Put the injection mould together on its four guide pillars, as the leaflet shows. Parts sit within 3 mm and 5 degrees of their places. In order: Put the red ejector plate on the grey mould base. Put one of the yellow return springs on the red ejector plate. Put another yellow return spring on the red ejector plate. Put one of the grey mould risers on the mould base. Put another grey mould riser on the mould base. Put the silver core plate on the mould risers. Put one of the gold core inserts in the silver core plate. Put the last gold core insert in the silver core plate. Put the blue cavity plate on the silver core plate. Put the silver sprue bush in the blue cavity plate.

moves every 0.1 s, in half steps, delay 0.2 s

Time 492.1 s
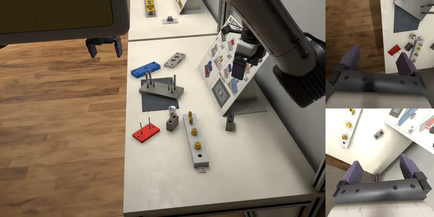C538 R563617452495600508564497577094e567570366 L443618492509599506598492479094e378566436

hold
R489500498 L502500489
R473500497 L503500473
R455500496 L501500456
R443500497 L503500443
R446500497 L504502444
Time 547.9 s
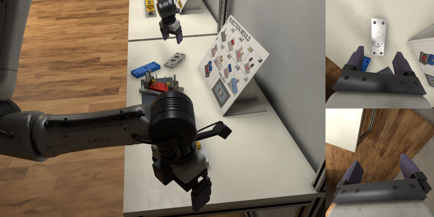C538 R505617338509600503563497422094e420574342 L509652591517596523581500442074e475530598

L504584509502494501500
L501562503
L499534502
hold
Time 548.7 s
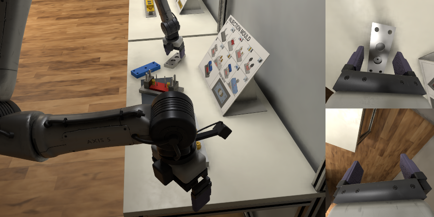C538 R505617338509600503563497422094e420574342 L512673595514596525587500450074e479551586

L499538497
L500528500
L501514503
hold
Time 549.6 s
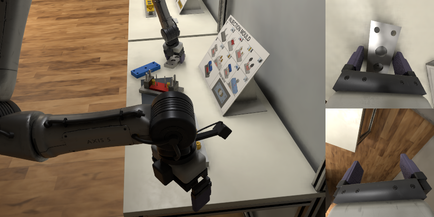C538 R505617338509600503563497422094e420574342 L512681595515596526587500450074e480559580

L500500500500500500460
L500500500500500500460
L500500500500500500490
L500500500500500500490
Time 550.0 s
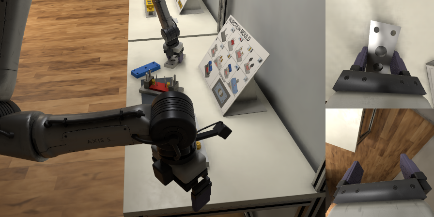C538 R505617338509600503563497422094e420574342 L512681595515596526587500450056e480559580

L500500500500500500490
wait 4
L500476500
L499450497500502500500e499448539
L496422491500508500500
L494408472500516500500
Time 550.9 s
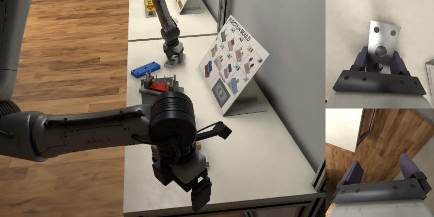C538 R505617338509600503563497422094e420574342 L511679595515596525587500450056e479557582

L489422453500526500500
L488446440500534500500
L486466435497538501500
L485478437497538501500
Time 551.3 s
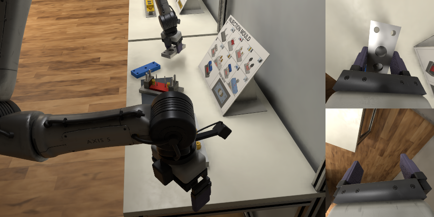C538 R505617338509600503563497422094e420574342 L510662589518595524580500440056e477541592

L485484437500536500500
L485486434500536500500
L485486434500536500500
L485486437500538500500
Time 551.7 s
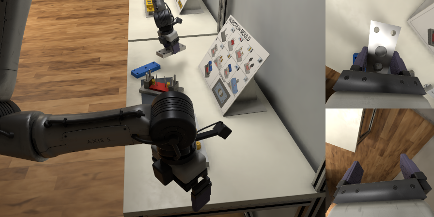C538 R505617338509600503563497422094e420574342 L507657575524596518560500420056e476538594

L484486436500538500500
L485486434500536500500
L485486434500536500500
L485486437500536500500
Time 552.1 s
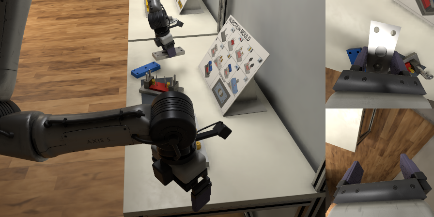C538 R505617338509600503563497422094e420574342 L503654561528596510534500406056e475539594

L484486436500536500500
L484486436500536500500
L484486436499538502500
L484486436499538502500
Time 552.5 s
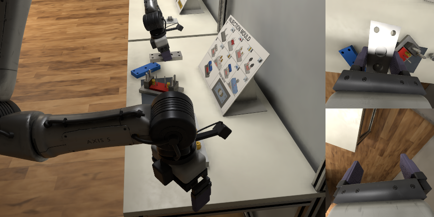C538 R505617338509600503563497422094e420574342 L500651546530595503507501400056e476541593

L483488433498536499500
L482492435498536499500
L485504441500534500500
L489516450500528500500
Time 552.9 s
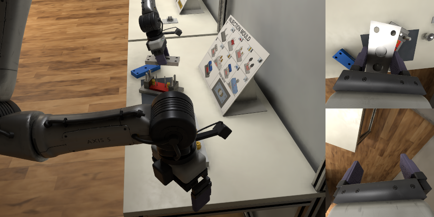C538 R505617338509600503563497422094e420574342 L497649533529596495482500402056e478545590

L490526468500518500500
L495528485500508500500
L499518497
hold
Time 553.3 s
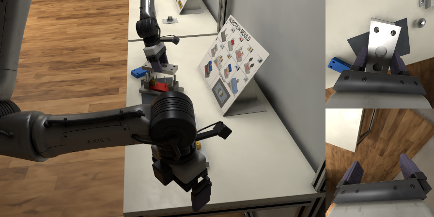C538 R505617338509600503563497422094e420574342 L493652521527595488459500409056e480551586

L499498502
hold
hold
L502500501
L503502499
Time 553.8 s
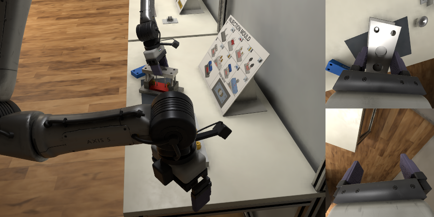C538 R505617338509600503563497422094e420574342 L493654520527595487458500409056e481553584

L501506498
L500510500
L499514502
L500518500
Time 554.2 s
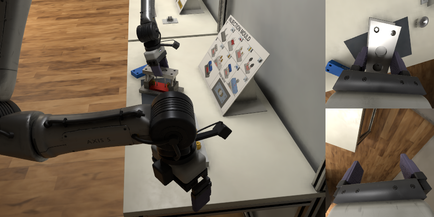C538 R505617338509600503563497422094e420574342 L494656520527595488458500409056e481554584

L500524500
L499526502
L499524502
L499520502
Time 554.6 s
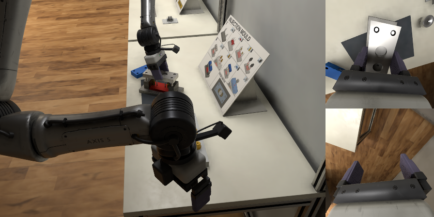C538 R505617338509600503563497422094e420574342 L494661520527595487458500409056e480556582

L499516502
L499510502
L499504502
hold
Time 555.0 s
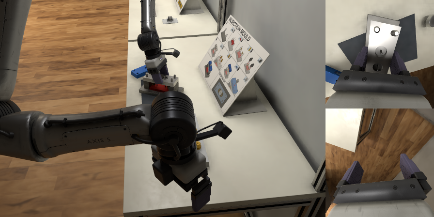C538 R505617338509600503563497422094e420574342 L494665520527595487458500409056e480559580

hold
L500498500
hold
hold
hold
L500500500500500500510
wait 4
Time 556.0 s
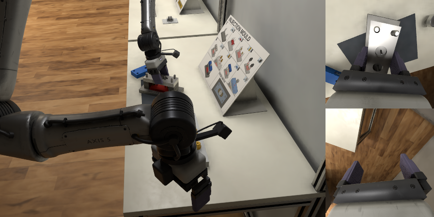C538 R505617338509600503563497422094e420574342 L494666520527595487458500409056e480560579

hold
L500492500
L500472500
L503456492502502501467
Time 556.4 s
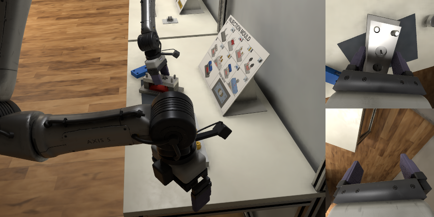C538 R505617338509600503563497422094e420574342 L494666520527595487458500409066e480560579

L512452470502504501500
L523460441500506500500
L530474418500510500500
L535486406500512500500
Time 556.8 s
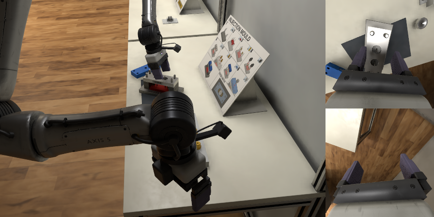C538 R505617338509600503563497422094e420574342 L495656516527596488456501410058e482556582

L538494401499510502500
L537498403499510502500
L537500403500512500500
L535500402500512500500
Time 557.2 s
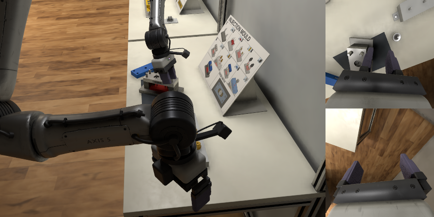C538 R505617338509600503563497422094e420574342 L503654495525596485449500414033e490563572

L535500402500512500500
L537500403500510500500
L537500403500510500500
L535502402500512500500
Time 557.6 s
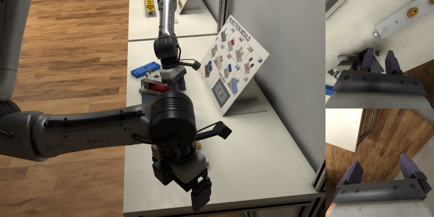C538 R505617338509600503563497422094e420574342 L511654473523596483441500419033e500570556

L535506402500512500500
L535514406500510500500
L532530414500510500500
L525544433500508500500
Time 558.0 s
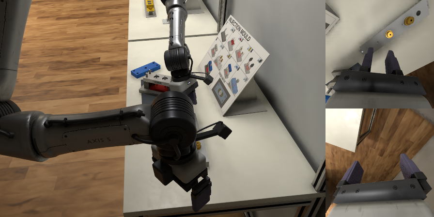C538 R505617338509600503563497422094e420574342 L519655452522596481435500424033e508575537

L513546461
L504536486500502500500
L501518498
hold
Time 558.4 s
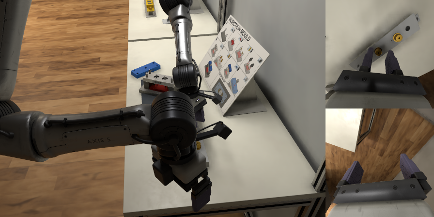C538 R505617338509600503563497422094e420574342 L524664439520596481431500427033e510577519

hold
L500516500498498499500
L502532501497498498500
L500534500
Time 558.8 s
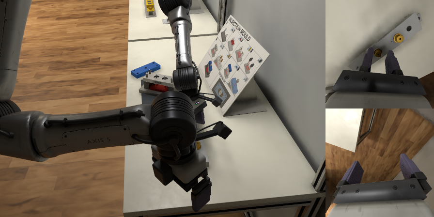C538 R505617338509600503563497422094e420574342 L524666439521596480431500428033e509578518

L499526502
L500514500
hold
hold
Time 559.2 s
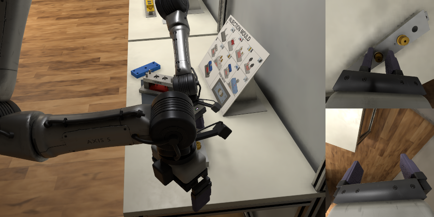C538 R505617338509600503563497422094e420574342 L524672439521595479432500427033e506580515

L500500500500500500467
hold
hold
hold
hold
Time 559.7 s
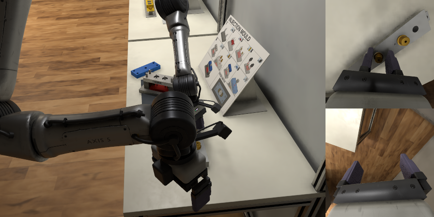C538 R505617338509600503563497422094e420574342 L524672439522595479432500427031e506580514

hold
hold
hold
L500476504
L497454512500496500500
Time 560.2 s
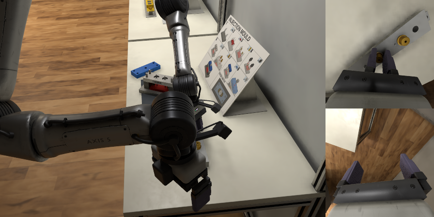C538 R505617338509600503563497422094e420574342 L524672439522595479432500427018e506580514

L488448542500486500500
L477452571500476500500
L470462594502468501500
L470472601502464501500
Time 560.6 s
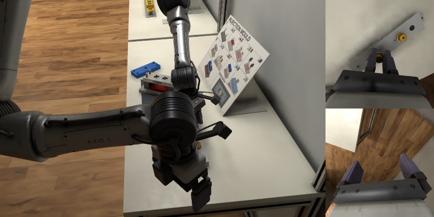C538 R505617338509600503563497422094e420574342 L523664443523595480435500424018e508578523

L468478605500464500500
L468482605500464500500
L467484606500464500500
L468484605501464498500
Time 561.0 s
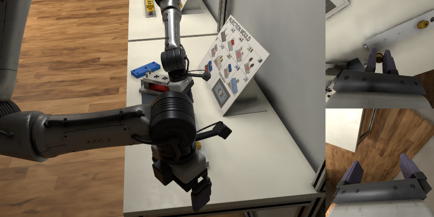C538 R505617338509600503563497422094e420574342 L516657464527596487456500410018e501576544

L467482606501466498500
L468482605500466500500
L468484605502464501500
L468486605502464501500
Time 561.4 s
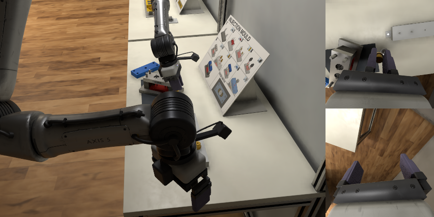C538 R505617338509600503563497422094e420574342 L509653488530595494482500402018e491571562

L469494599500466500500
L473502589500470500500
L480514558500480500500
L488522530500490500500
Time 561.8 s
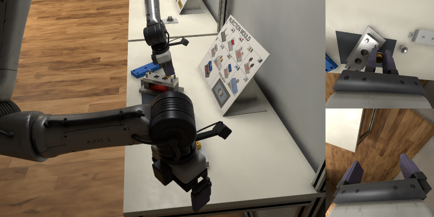C538 R505617338509600503563497422094e420574342 L502650510530596503509500400018e481562577

L496516510
hold
L500500500
L500500500
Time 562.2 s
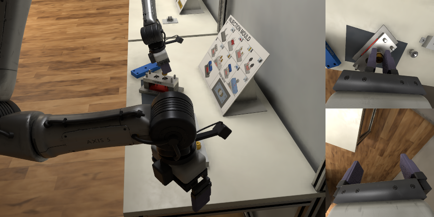C538 R505617338509600503563497422094e420574342 L499654519529595505519500402018e477559581

hold
L500502500
L500504500
L500506500
L500508500
L500510500
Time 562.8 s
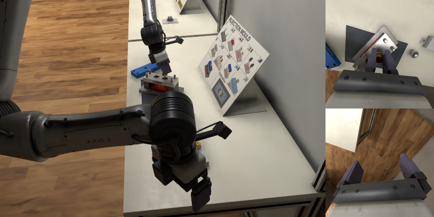C538 R505617338509600503563497422094e420574342 L499654519529595506518500402018e477560580

L500510500
L500508500
L500508500
L500510500
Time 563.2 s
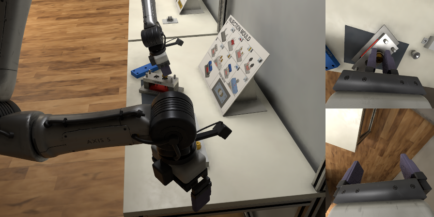C538 R505617338509600503563497422094e420574342 L499657519529595506518500402018e477561579

L499510502
L499508502
L500508500
L500510500
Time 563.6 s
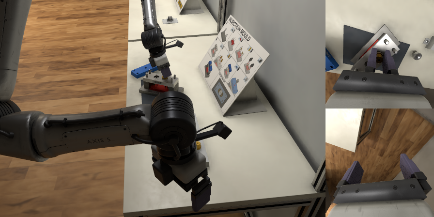C538 R505617338509600503563497422094e420574342 L499659519529595506518500402018e477562579

L500510500
L500510500
L501508498
L500504500
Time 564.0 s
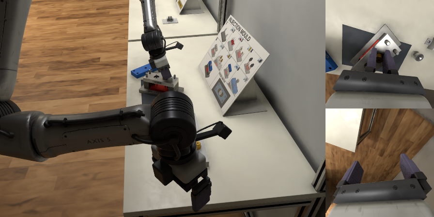C538 R505617338509600503563497422094e420574342 L499661519529595506519500402018e477563578

hold
hold
L500500500
hold
hold
L500500500
L500500500500500500511
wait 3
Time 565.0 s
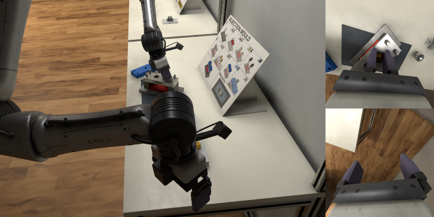C538 R505617338509600503563497422094e420574342 L499661519529595505518500402018e477563577

hold
hold
L501494498
L501478498
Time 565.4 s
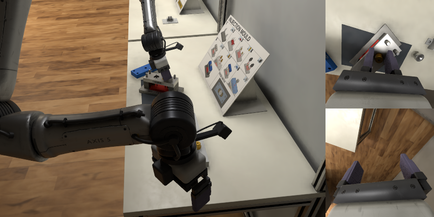C538 R505617338509600503563497422094e420574342 L499661519529595505518500402029e477563577

L504468486500506500504
L513472456500516500500
L519484427500526500500
L524496409500532500500
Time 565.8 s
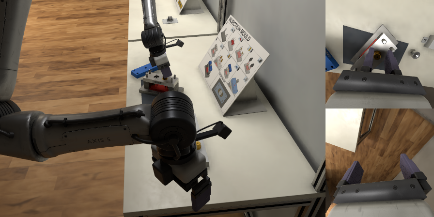C538 R505617338509600503563497422094e420574342 L500656517529595505515500401029e478561579

L524504404500534500500
L525508403500536500500
L527510404500536500500
L525512403500536500500
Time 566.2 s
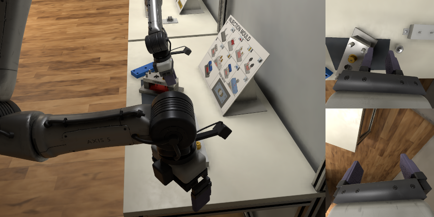C538 R505617338509600503563497422094e420574342 L505656497530595497491500400033e484568569

L525512403500534500500
L525512403500534500500
L525510403500536500500
L524510404499536502500
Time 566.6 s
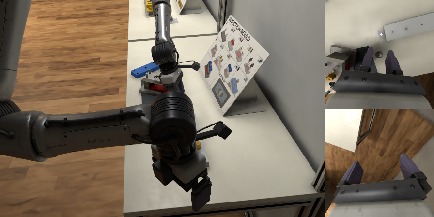C538 R505617338509600503563497422094e420574342 L511659476528595490464501407033e494575554

L524512404499536502500
L524512404500536500500
L523510403500534500500
L524510404500534500500
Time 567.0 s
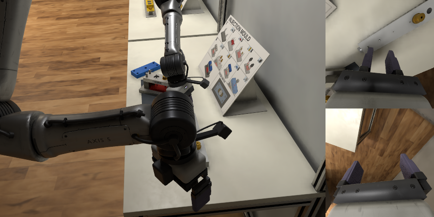C538 R505617338509600503563497422094e420574342 L516661454524596482440500420033e503578536

L526510405500536500500
L523510406500534500500
L521510417500530500500
L515506439500524500500
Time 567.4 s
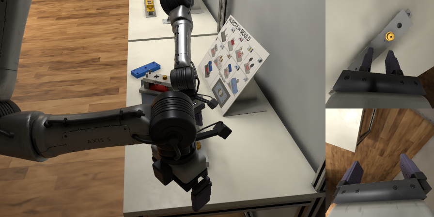C538 R505617338509600503563497422094e420574342 L522664433518596477421501439033e511577516

L510502461500514500500
L503502483500506500500
hold
hold
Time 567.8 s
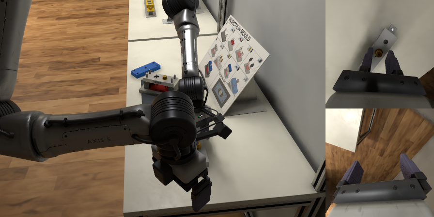C538 R505617338509600503563497422094e420574342 L525665421515596475412501452033e513575500

hold
L500516500499500502500
L499534502
L499534502
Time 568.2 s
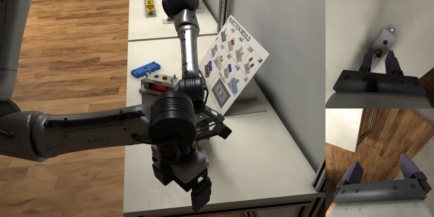C538 R505617338509600503563497422094e420574342 L525666421515596474412501452033e513575500

L499526502
L500514500
hold
hold
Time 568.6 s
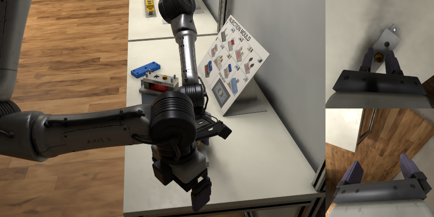C538 R505617338509600503563497422094e420574342 L525672421514596474412500452033e510576496

L502500501500500500467
hold
hold
hold
hold
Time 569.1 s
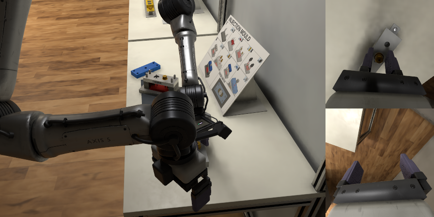C538 R505617338509600503563497422094e420574342 L525672421514596474412500452027e510576496

hold
hold
hold
L498478503500498500500
L495456511500496500500
